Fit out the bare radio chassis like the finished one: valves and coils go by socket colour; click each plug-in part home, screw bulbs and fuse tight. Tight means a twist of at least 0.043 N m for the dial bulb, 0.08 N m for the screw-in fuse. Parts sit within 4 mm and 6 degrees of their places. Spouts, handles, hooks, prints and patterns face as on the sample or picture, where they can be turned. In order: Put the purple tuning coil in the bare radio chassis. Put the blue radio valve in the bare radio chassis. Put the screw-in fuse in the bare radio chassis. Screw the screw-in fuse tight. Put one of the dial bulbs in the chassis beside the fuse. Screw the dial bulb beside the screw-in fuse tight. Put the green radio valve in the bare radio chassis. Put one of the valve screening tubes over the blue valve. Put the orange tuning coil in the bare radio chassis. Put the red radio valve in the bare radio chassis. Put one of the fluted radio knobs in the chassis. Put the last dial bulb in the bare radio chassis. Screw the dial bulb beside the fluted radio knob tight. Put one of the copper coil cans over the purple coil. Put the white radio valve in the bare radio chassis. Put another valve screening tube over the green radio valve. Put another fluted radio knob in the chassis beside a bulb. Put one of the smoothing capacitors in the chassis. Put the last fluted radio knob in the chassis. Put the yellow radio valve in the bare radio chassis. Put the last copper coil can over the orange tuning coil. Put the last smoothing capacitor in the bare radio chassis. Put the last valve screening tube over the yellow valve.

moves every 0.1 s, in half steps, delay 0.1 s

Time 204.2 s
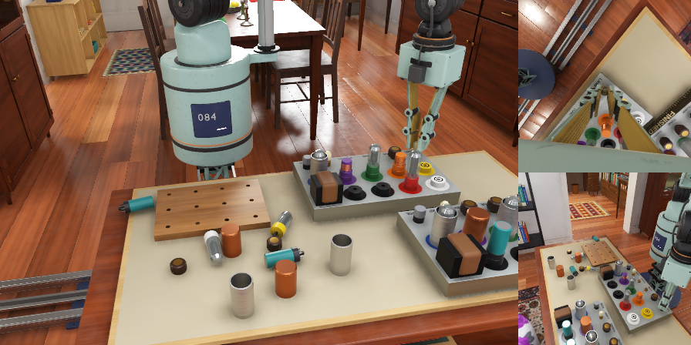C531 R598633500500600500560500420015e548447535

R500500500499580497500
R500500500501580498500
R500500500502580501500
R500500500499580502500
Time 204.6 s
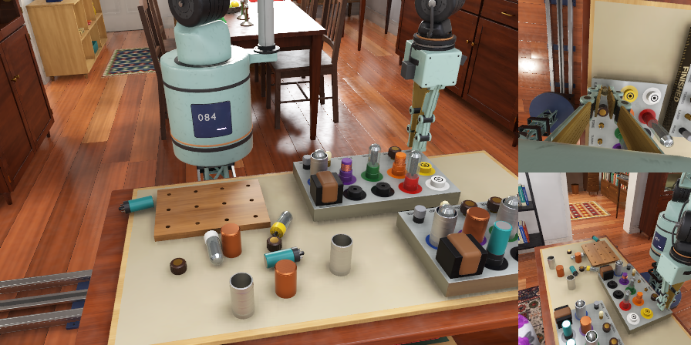C531 R598633500500600501502501400015e548447535

R500500500500576500500
R500500500501550498500
hold
hold
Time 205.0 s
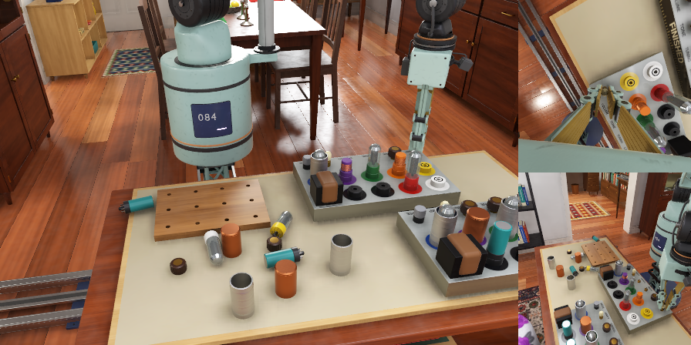C531 R598633500500600500458500409015e548447535

hold
R500500500500500500510
R500500500499500502509
hold
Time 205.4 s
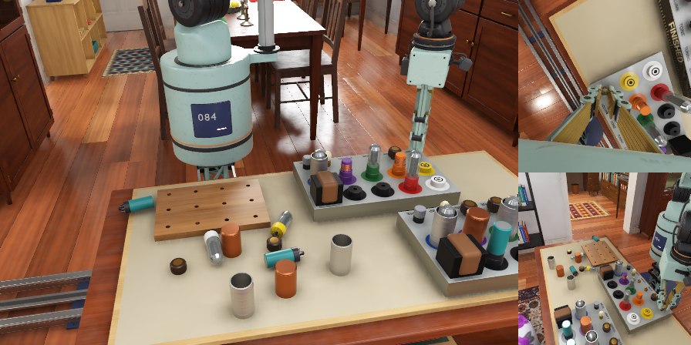C531 R598633500500600500459500409019e548447536

R500500500500500500500
R500500500500484500500
R500500500500452500500
R500500500500428500500
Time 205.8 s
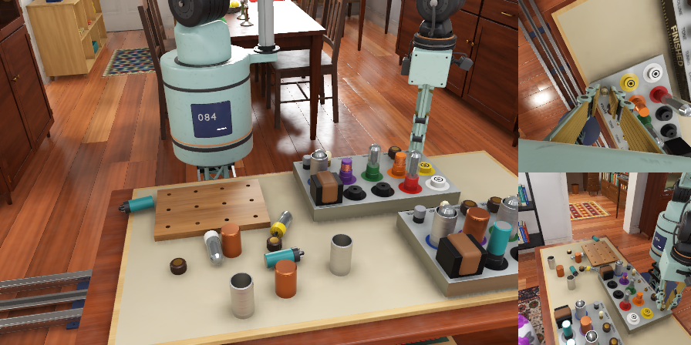C531 R597633500500600500468500405025e549447536

R500500500500420500500
R500500500500420500500
R500500500500420500500
R500500500500420500500
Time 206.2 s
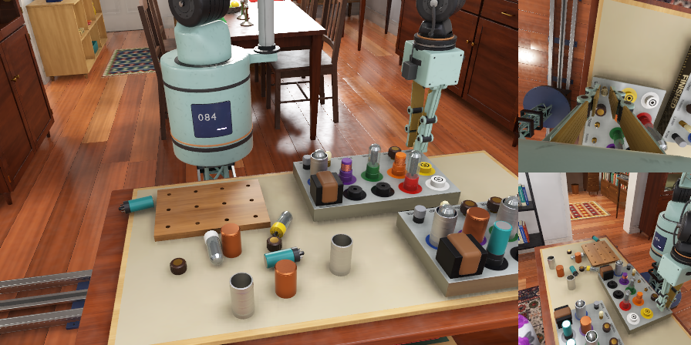C531 R598633500500600500528500404025e549447536

R500500500500420500500
R500500500500420500500
R500500500500420500500
R500500500502420501500
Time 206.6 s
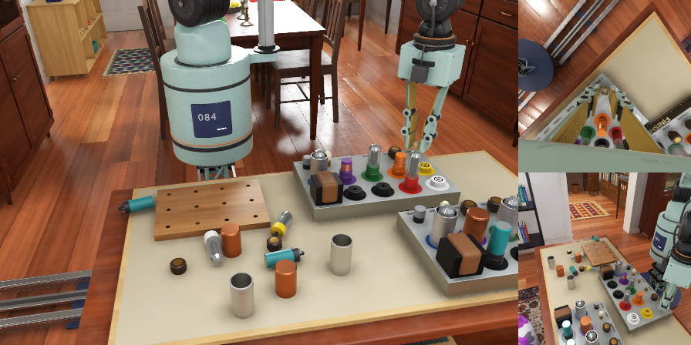C531 R598633500500600500579500438025e549447536

R500500500502420501500
R500500500500420500500
R500500500500420500500
R500500500500420500500
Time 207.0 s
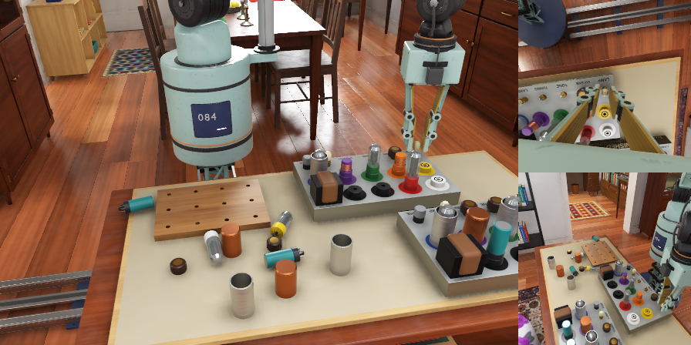C531 R598633500500600500600500496025e549447536

R500500500500420500500
R500500500500420500500
R500500500500420500500
R500500500500420500500
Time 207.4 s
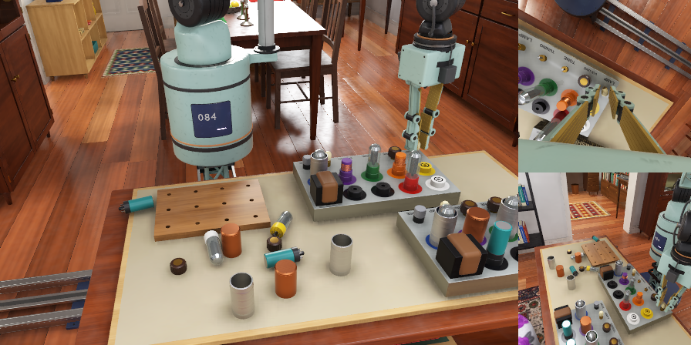C531 R598633500500600500584500555025e549447536

R500500500500420500500
R500500500500420500500
R500500500500420500500
R500500500500420500500
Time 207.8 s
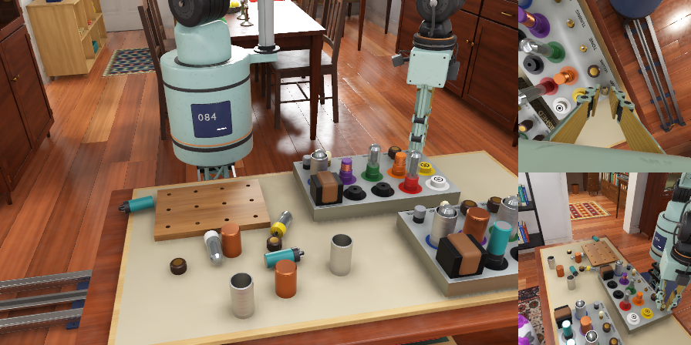C531 R598633500500600500536500593025e549447536

R500500500500420500500
R500500500500420500500
R500500500500420500500
R500500500500420500500
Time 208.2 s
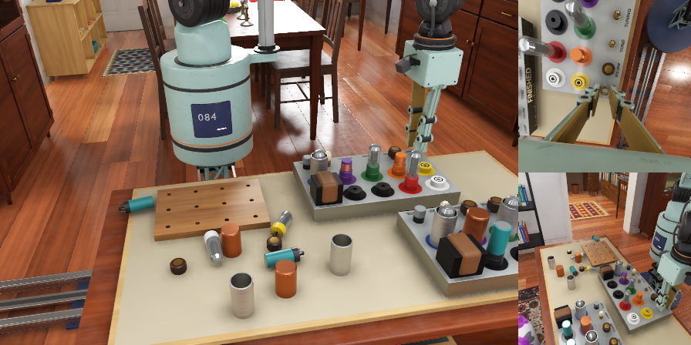C531 R598633500500600500475500597025e549447536

R500500500500420500500
R500500500500420500500
R500500500500420500500
R500500500500420500500
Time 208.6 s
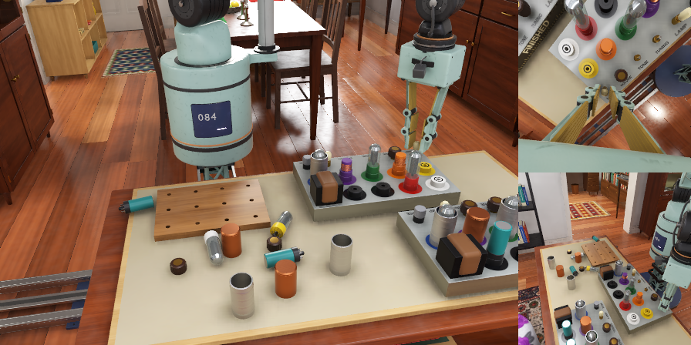C531 R598633500500600500423500564025e549447536

R500500500500420500500
R500500500500420500500
R500500500500420500500
R500500500500420500500
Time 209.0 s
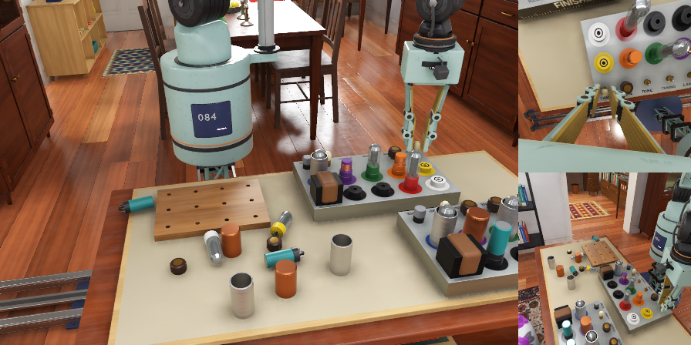C531 R598633500500600500400500508025e549447536

R500500500500420500500
R500500500500420500500
R500500500500420500500
R500500500500442500500
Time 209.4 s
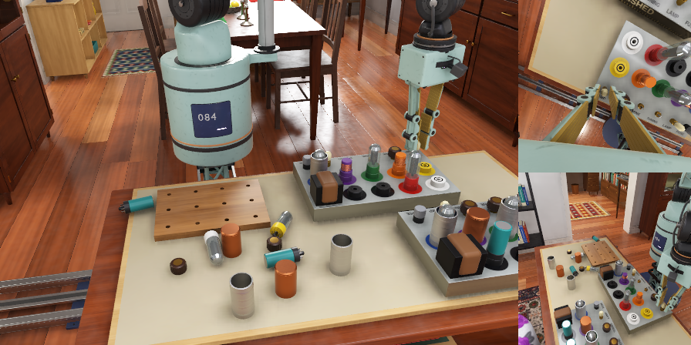C531 R598633500500600500414500448025e549447536

R500500500500476500500
R500500500500496500500
hold
R500500500500500500485
hold
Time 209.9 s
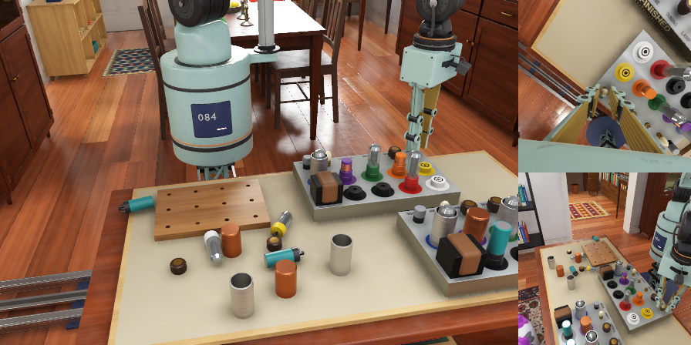C531 R598633500500600500426500433025e549447536

hold
hold
R500500500500502500500
R500500500500522500500
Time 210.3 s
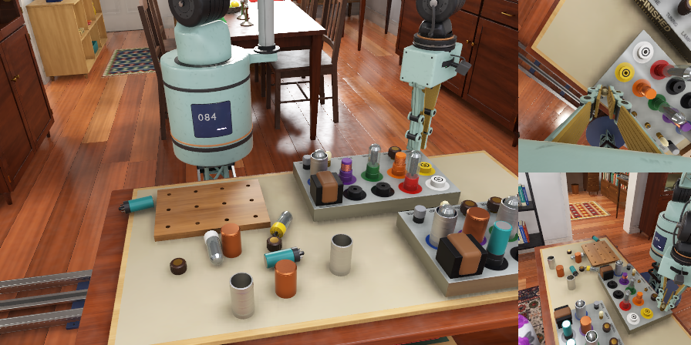C531 R598633500500600500426500433015e549447536

R500500500500554500500
R500500500500576500500
R500500500500580500500
R500500500500580500500
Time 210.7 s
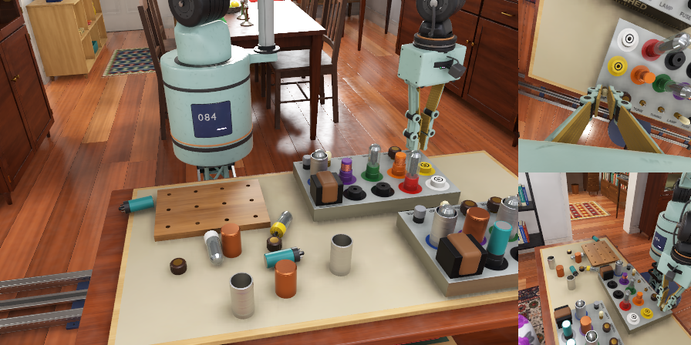C531 R598633500500600500404500471015e549447536

R500500500500580500500
R500500500500580500500
R500500500500580500500
R500500500500580500500
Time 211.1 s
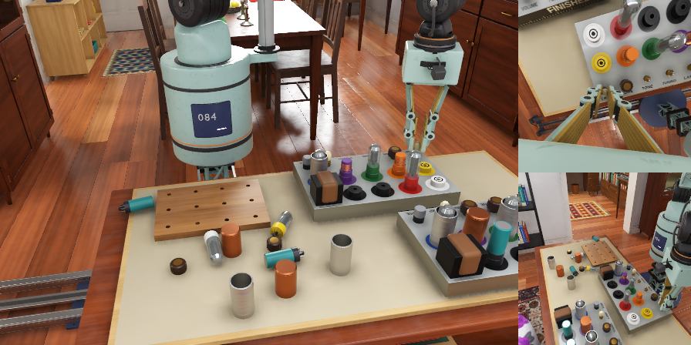C531 R598633500500600500405500532015e549447536

R500500500500580500500
R500500500500580500500
R500500500500580500500
R500500500500580500500
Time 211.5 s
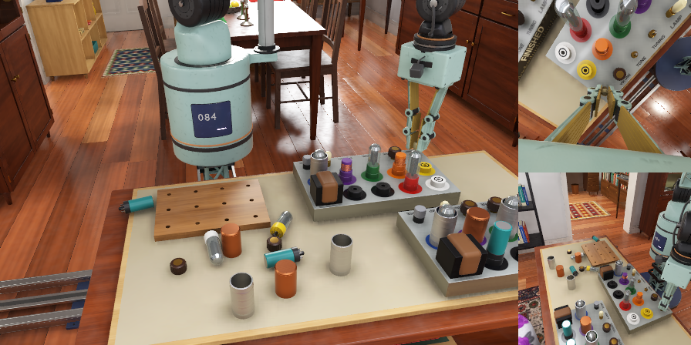C531 R598633500500600500441500581015e549447536

R500500500500580500500
R500500500500580500500
R500500500500580500500
R500500500500580500500
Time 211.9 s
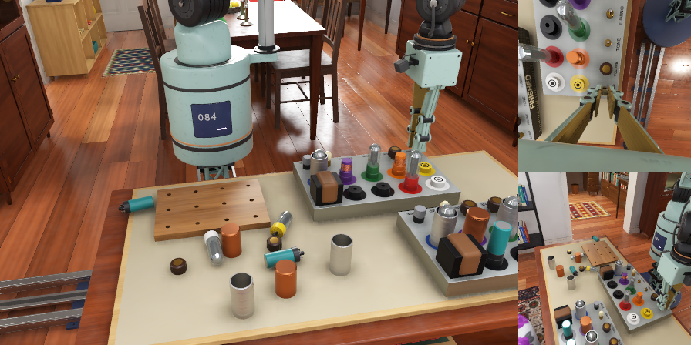C531 R598633500500600500499500600015e549447536

R500500500500580500500
R500500500500580500500
R500500500500580500500
R500500500500580500500
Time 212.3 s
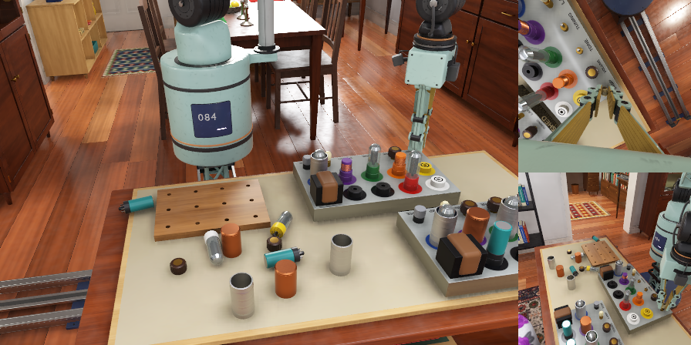C531 R598633500500600500558500582015e549447536

R500500500500580500500
R500500500500580500500
R500500500500580500500
R500500500500580500500
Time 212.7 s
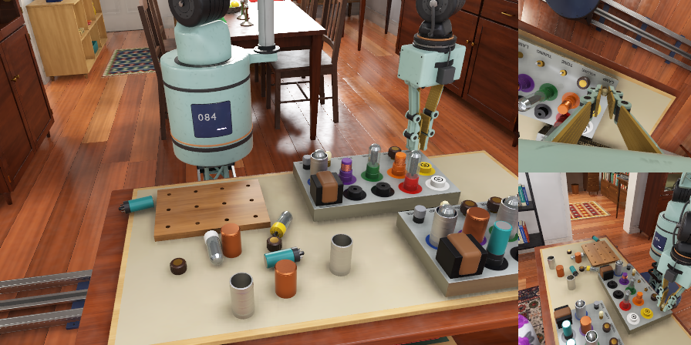C531 R598633500500600500594500533015e549447536

R500500500500580500500
R500500500500580500500
R500500500500580500500
R500500500500580500500
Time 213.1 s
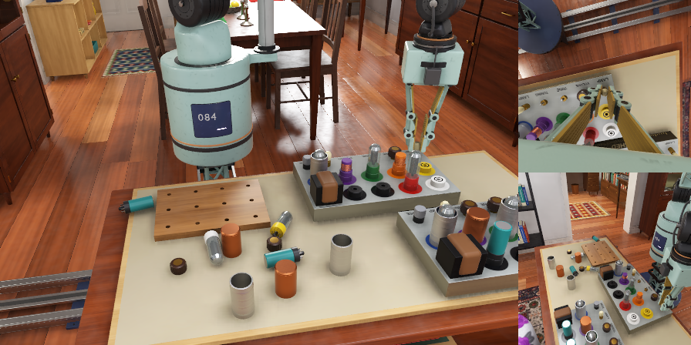C531 R598633500500600500596500472015e549447536

R500500500500580500500
R500500500500580500500
R500500500500580500500
R500500500500580500500
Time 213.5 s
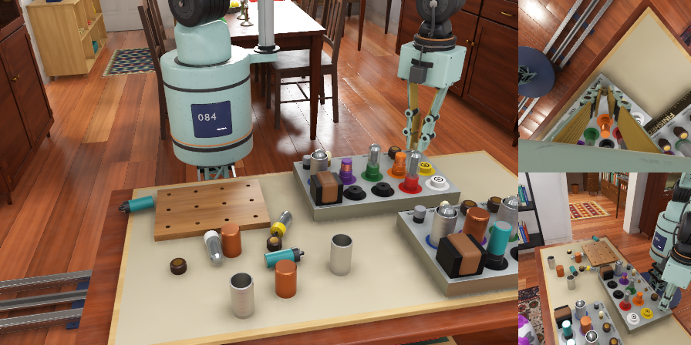C531 R598633500500600500562500421015e549447536

R500500500500580500500
R500500500500580500500
R500500500500580500500
R500500500500580500500
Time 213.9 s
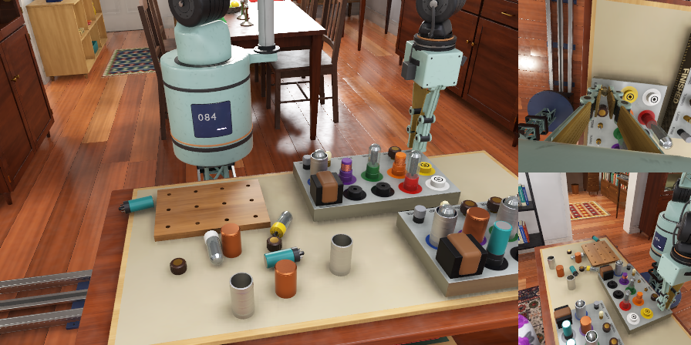C531 R598633500500600500505500400015e549447536

R500500500500578500500
R500500500500552500500
R500500500500520500500
hold
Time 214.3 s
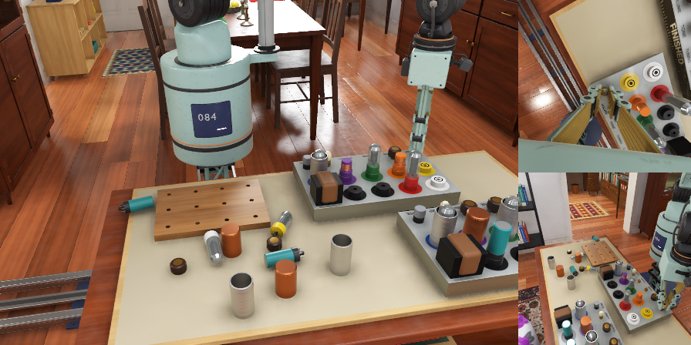C531 R598633500500600500459500409015e549447536

hold
R500500500500500500510
R500500500500500500509
hold
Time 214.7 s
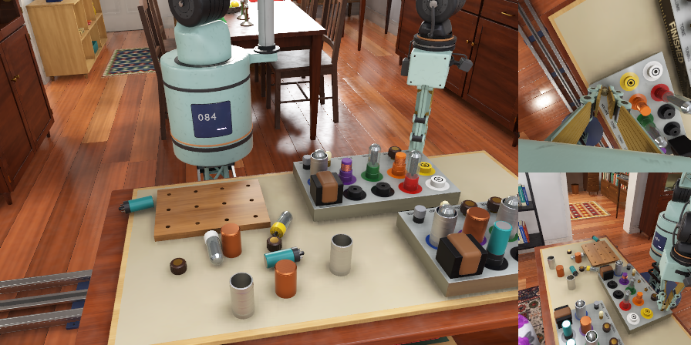C531 R598633500500600500459500409016e549447536

hold
R500500500500486500500
R500500500500456500500
R500500500500430500500
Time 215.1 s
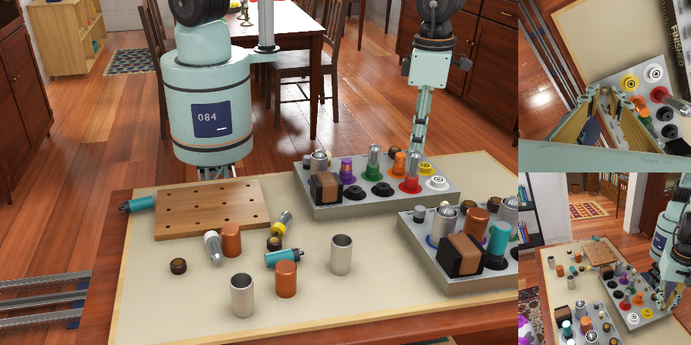C531 R598633500500600500467500406025e549447536

R500500500500422500500
R500500500500420500500
R500500500500420500500
R500500500500422500500
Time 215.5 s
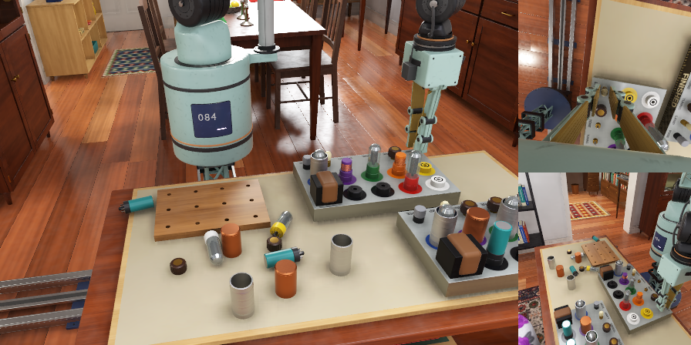C531 R598633500500600500526500403024e549447536

R500500500500422500500
R500500500500420500500
R500500500500422500500
R500500500500422500500
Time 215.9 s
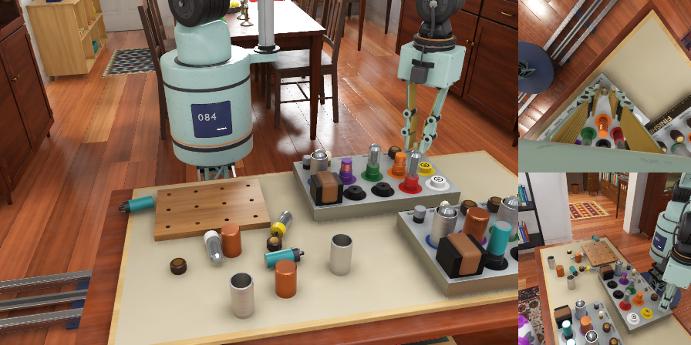C531 R598634500500600500577500436024e549447536

R500500500500422500500
R500500500500422500500
R500500500500420500500
R500500500500420500500
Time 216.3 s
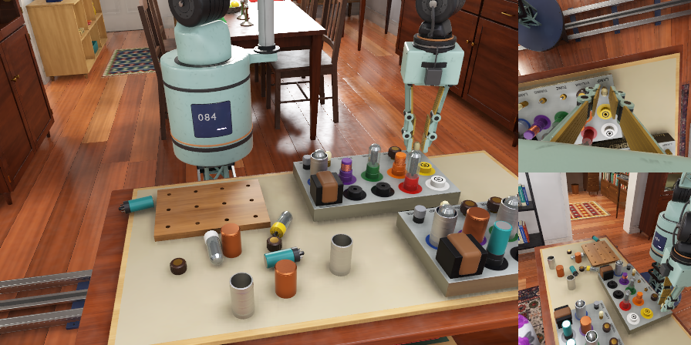C531 R598634500500600500600500491024e549447536

R500500500500422500500
R500500500500422500500
R500500500500422500500
R500500500500422500500
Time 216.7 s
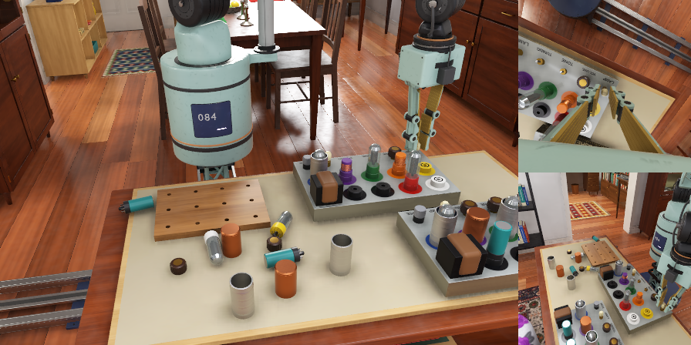C531 R598634500500600500587500550024e549447536

R500500500500422500500
R500500500500420500500
R500500500500422500500
R500500500500422500500
